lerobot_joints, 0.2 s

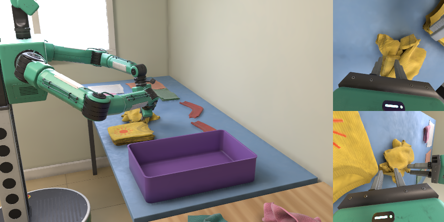R joints 64 51 -78 92 113 -56 -154, 603 -173 73, -1 71 -71, 0 71 71, 32. L joints 77 14 -88 78 78 -75 -2, 655 -33 73, 8 -19 -98, -91 -42 1, 35. Torso joints 637. Base. Camera 166 -1900 740, 30 89 -34, 95 -32 -2
{"right_j1.pos": 63.9, "right_j2.pos": 50.5, "right_j3.pos": -78.5, "right_j4.pos": 92.3, "right_j5.pos": 113.4, "right_j6.pos": -56.3, "right_j7.pos": -154.4, "right_grip.pos": 29, "left_j1.pos": 76.7, "left_j2.pos": 14.1, "left_j3.pos": -87.6, "left_j4.pos": 77.7, "left_j5.pos": 78.1, "left_j6.pos": -74.6, "left_j7.pos": -1.7, "left_grip.pos": 31, "t1.pos": 637.4, "forward.pos": 0.0, "left.pos": 0.0, "turn_left.pos": 0.0}

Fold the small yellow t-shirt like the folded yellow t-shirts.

{"right_j1.pos": 63.9, "right_j2.pos": 50.5, "right_j3.pos": -78.5, "right_j4.pos": 92.3, "right_j5.pos": 113.4, "right_j6.pos": -56.3, "right_j7.pos": -154.4, "right_grip.pos": 29, "left_j1.pos": 75.8, "left_j2.pos": 13.7, "left_j3.pos": -87.9, "left_j4.pos": 76.7, "left_j5.pos": 77.3, "left_j6.pos": -73.8, "left_j7.pos": -2.1, "left_grip.pos": 31, "t1.pos": 637.4, "forward.pos": 0.1, "left.pos": 0.0, "turn_left.pos": 0.0}
